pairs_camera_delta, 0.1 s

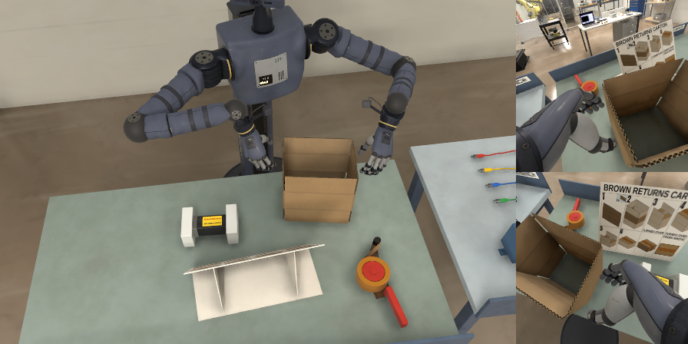R 44 -63 1608, 48 17 86, 9 97 -24, 65, tips 15 7 124, 21 87 125, 4 87 125, -12 87 121, -28 89 109. L 356 -37 1590, -40 54 74, 0 -81 59, 65, tips 15 -7 125, 21 -87 125, 4 -87 125, -12 -88 122, -27 -89 109. Base. Camera 2273, -4 -62 -79

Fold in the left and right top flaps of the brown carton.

R: position x=+21 y=+1 z=-5 rotation rx=+0.2 ry=-0.3 rz=-0.1 grip=+1 thumb thumb_x=+1 thumb_y=+0 thumb_z=+0 middle middle_x=+0 middle_y=+0 middle_z=+0 ring ring_x=+0 ring_y=+0 ring_z=+0 little little_x=+1 little_y=+0 little_z=-1 | L: position x=-21 y=-1 z=-1 rotation rx=-0.1 ry=+0.7 rz=-0.5 grip=+1 thumb thumb_x=+0 thumb_y=+0 thumb_z=+0 index index_x=+0 index_y=+0 index_z=+0 middle middle_x=+0 middle_y=+0 middle_z=+0 ring ring_x=+0 ring_y=+0 ring_z=+0 little little_x=+0 little_y=+0 little_z=+0 | base forward=+0 left=+0 turn_left=+0.0
